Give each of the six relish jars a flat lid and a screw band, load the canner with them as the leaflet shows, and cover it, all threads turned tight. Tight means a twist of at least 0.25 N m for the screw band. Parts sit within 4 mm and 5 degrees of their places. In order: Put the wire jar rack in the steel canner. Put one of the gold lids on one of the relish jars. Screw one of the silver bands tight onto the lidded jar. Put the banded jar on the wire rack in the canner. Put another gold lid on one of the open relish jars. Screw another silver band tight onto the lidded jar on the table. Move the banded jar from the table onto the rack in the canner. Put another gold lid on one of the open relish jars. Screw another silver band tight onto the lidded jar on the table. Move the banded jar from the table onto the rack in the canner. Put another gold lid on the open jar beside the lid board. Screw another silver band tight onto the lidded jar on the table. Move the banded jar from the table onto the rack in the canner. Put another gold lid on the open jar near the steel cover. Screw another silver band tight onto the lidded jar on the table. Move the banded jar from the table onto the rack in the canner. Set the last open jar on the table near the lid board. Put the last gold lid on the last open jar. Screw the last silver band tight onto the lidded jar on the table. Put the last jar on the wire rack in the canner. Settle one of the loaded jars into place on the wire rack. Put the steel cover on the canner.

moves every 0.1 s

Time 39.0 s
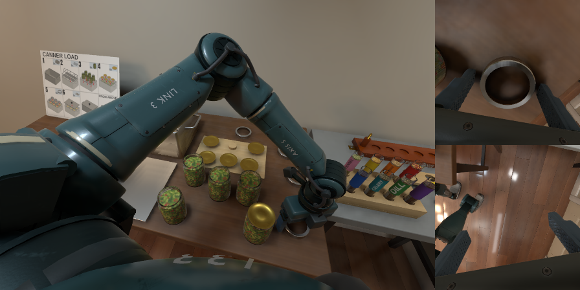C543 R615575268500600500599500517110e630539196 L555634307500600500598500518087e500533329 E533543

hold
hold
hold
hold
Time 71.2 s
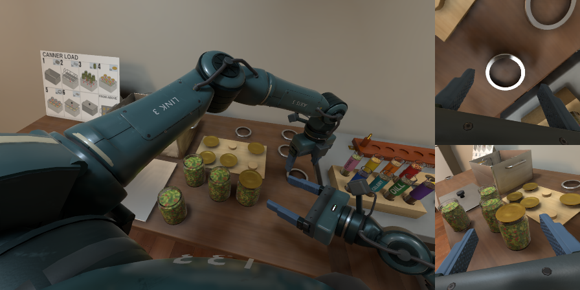C543 R538601315430526566568500573087e624569222 L569620350500600500595500532089e500540330 E533543

R497505503 L500505499
R492510508 L500511498
R485519516 L500520496
R481525523 L500526495
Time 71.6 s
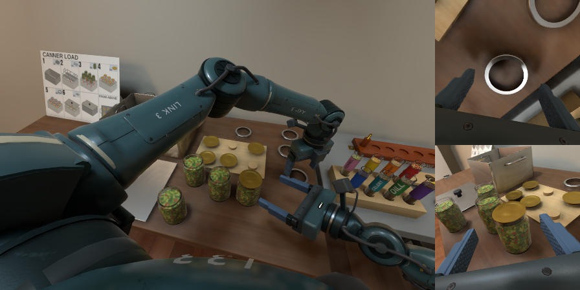C543 R534607320430526566568500573087e622571227 L569626349500600500595500531089e501542330 E533543

R478529525 L500525497
R478528524 L500520499
R480525521 L501513499
R483520518 L501508499
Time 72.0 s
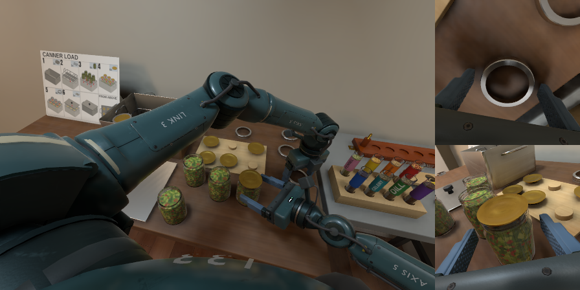C543 R524618329429526566568500573087e611585236 L569633348500600500595500532089e503548329 E533543

R488514513 L500504500
R493509508
hold
R500501501
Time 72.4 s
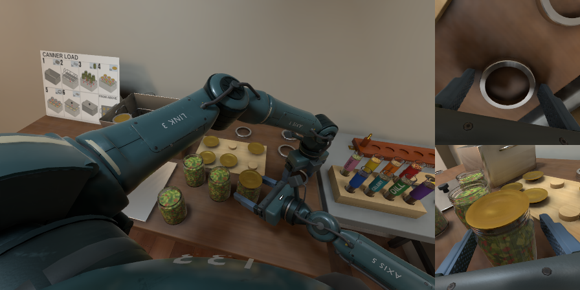C543 R521621332430526566568500573087e606590238 L569634348500600500595500532089e503549328 E533543

hold
R500500500500500500463 L500500500500500500468
hold
hold
hold
